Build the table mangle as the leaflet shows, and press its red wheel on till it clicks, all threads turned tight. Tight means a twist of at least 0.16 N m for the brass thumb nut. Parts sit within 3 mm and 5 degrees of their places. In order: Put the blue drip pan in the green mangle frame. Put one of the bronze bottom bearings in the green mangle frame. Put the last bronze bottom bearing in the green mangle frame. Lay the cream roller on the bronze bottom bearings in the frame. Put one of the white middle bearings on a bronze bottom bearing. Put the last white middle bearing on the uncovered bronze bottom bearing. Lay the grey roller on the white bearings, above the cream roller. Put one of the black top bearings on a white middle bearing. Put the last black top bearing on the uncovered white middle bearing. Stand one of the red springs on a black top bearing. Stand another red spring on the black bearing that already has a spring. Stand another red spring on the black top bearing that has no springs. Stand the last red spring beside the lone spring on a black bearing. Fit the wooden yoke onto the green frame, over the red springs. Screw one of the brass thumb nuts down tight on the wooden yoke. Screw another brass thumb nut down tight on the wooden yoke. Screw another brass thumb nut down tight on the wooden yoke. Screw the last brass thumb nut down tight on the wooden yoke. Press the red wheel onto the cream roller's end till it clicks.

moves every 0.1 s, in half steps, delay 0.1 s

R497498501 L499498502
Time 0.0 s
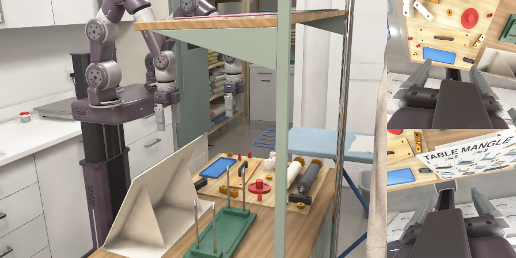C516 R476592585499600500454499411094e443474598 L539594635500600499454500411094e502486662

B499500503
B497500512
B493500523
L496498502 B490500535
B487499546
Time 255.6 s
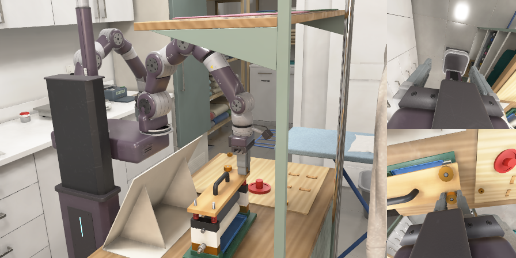C516 R538625550501600499543500590035e499517580 L436626731500600500588500453094e408518693

R497498501
R497498501500492500500
R497498501499454502500
R497498501497412501500
R497498501498392499500
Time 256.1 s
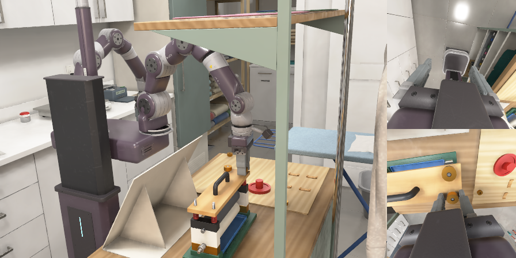C516 R538624550500600500529500596037e499517580 L436626731500600500588500453094e408518693

R497498501500388500500
R498498499500388500500
R498498499498388499500
R497498501498388499500
R497498501497390501500
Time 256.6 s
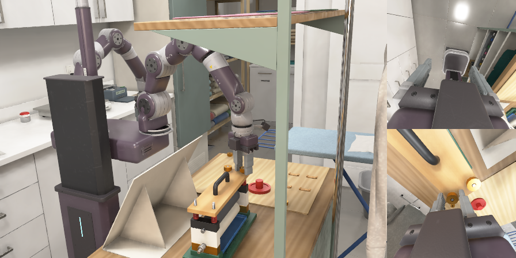C516 R538624550501600500433500574037e499517580 L436626731500600500588500453094e408518693

R497498501497388501500
R497498501498388499500
R497498501500390500500
R498498499499388502500
R500498500497388501500
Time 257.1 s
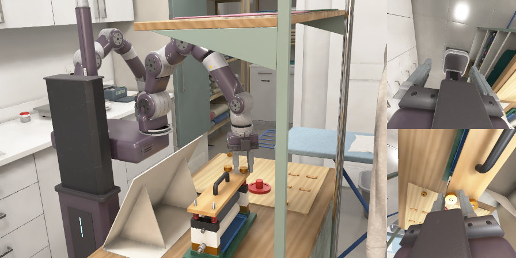C516 R538624550501600500402501479037e499517580 L436626731501600500588500453094e408518694

R499498502498388499500
R497498501498388499500
R496498500497388501500
R497498501497388501500
R497498501500390500500
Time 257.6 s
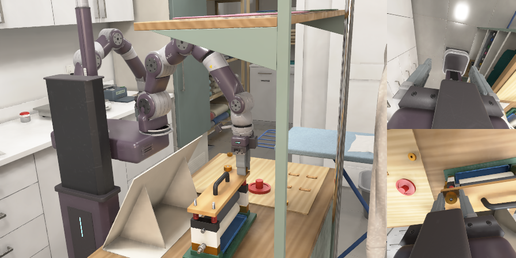C516 R538624550501600499470500405037e499517580 L436626731501600500588500453094e408518694

R498498499500390500500
R498498499497388501500
R497498501497388501500
R497498501498388499500
R497498501498388499500
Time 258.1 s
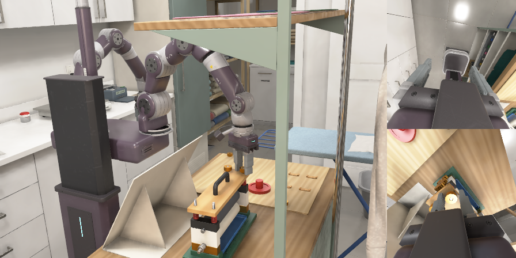C516 R538624550500600500567500426037e499517580 L436626731501600500588500453094e408518694

R497498501498390499500
R498498499498388499500
R498498499497388501500
R497498501497388501500
R497498501498396499500
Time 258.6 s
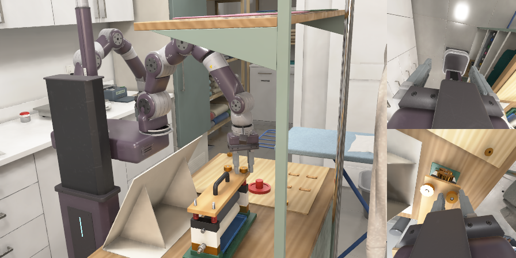C516 R538624550500600500598500521037e499517580 L436626731501600500588500453094e408518694

R497498501500436500500
R497498501500476500500
hold
R498498499500502500463
R498498499500502500500
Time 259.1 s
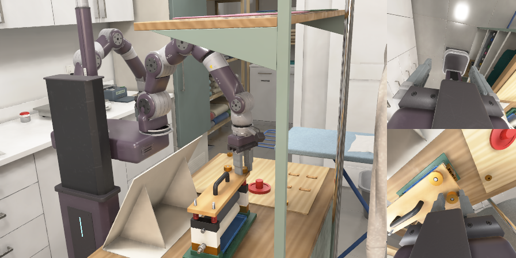C516 R538624550500600500575500566037e499517580 L436626731501600500588500453094e408518694

hold
hold
hold
hold
R496498500500546500500
R496498500501592498500
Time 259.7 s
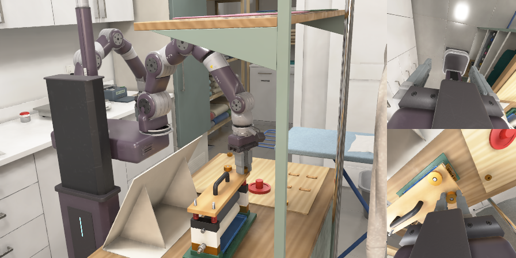C516 R538624550500600500578500563025e499517580 L436626731500600500588500453094e408518694

R496498500503612499500
R496498500503612499500
R496498500503612499500
R496498500503612499500
R498498499503610499500
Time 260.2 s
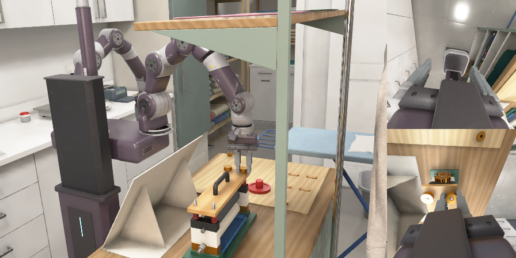C516 R538624550500600499594500465025e499517580 L436626731500600500588500453094e408518694

R498498499503612499500
R498498499503610499500
R498498499503612499500
R498498499503612499500
R498498499503614499500
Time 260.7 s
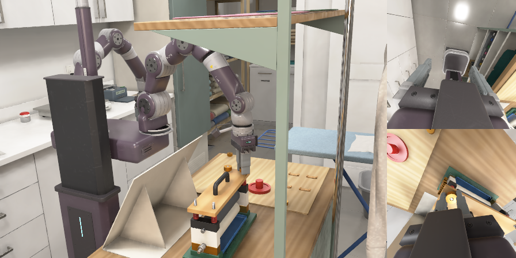C516 R538624550500600499517499402025e499517580 L436626731501600500588500453094e408518693

R498498499504614498500
R498498499504612498500
R497498498504612498500
R498498496503612499500
R498498496503612499500
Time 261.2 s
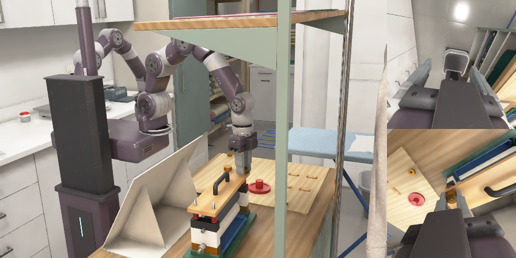C516 R538625550500600499423499436025e499517580 L436626731500600500588500453094e408518693

R498498496501612498500
R498498496501610498500
R498496496502614497500
R498496496502614497500
R497496498501612498500
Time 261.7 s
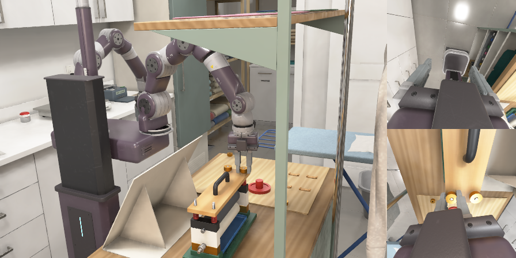C516 R538625550500600500406500535025e500517580 L437627731500600500588500453094e408518693

R497496498501610498500
R495496497501612498500
R495496497501612498500
R495496497501610498500
R495496497501612498500
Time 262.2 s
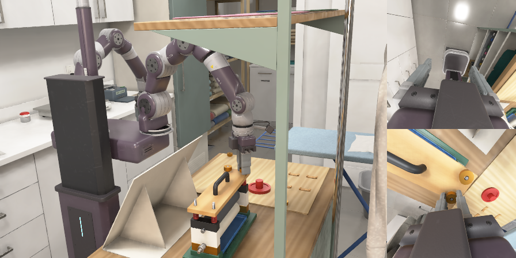C516 R538625550500600499483501599025e500517580 L437626731500600500588500453094e408518693

R495496497503604499500
R497496498501566498500
R497496498501524498512
hold
hold
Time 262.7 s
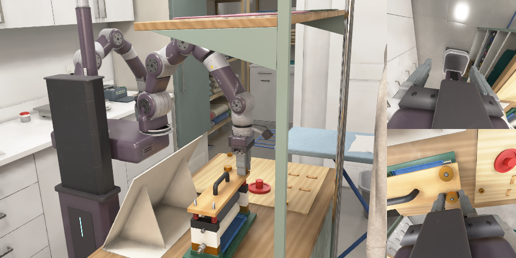C516 R538624550500600500543500590037e500517580 L436626731501600500588500453094e408518694

R497498501
R497498501500492500500
R497498501500454500500
R497498501498412499500
R497498501498392499500
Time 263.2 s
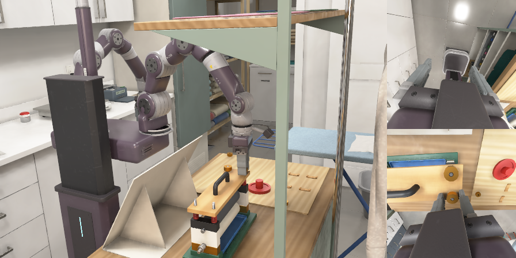C516 R538624550500600500520500598037e499517580 L436626731500600500588500453094e408518693

R498498499497388501500
R500498500497386501500
R499498502500388500500
R497498501500390500500
R497498498498390499500
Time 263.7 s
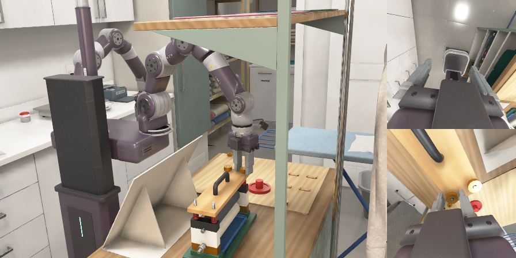C516 R538624550500600500425500566037e499517580 L436626731500600500588500453094e408518693

R497498501498388499500
R497498501497388501500
R497498501497390501500
R498498499499388502500
R498498499500390500500
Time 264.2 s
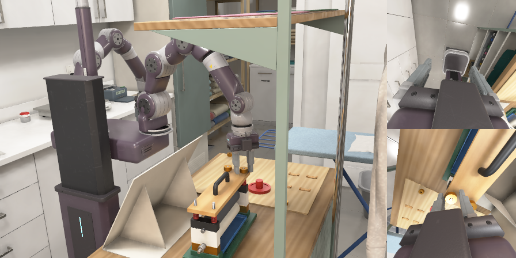C516 R538624550501600499405500469037e499517580 L436626731501600500588500453094e408518694

R497498501498388499500
R497498501498388499500
R497498501497388501500
R498498499497388501500
R497498501497390501500
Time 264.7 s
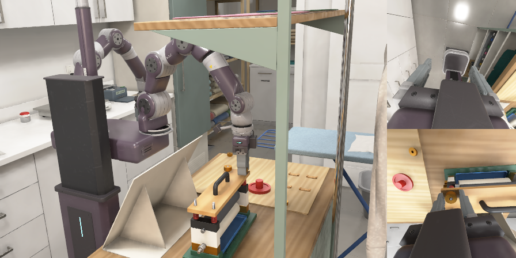C516 R538624550501600500480500402037e499517580 L436626731501600500588500453094e408518694

R497498501500388500500
R497498501500386500500
R498498499498388499500
R497498501497388501500
R497498501497388501500
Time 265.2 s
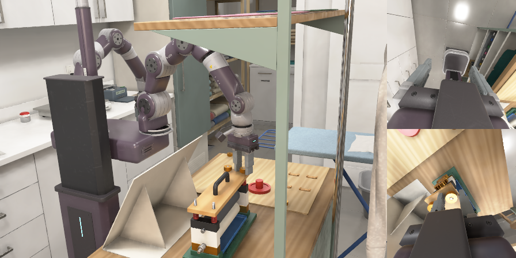C516 R538624550500600500575500433037e499517579 L436626731501600500588500453094e408518694

R500498500498388499500
R498498499498390499500
R497498501498388499500
R497498501498388499500
R497498501498396499500
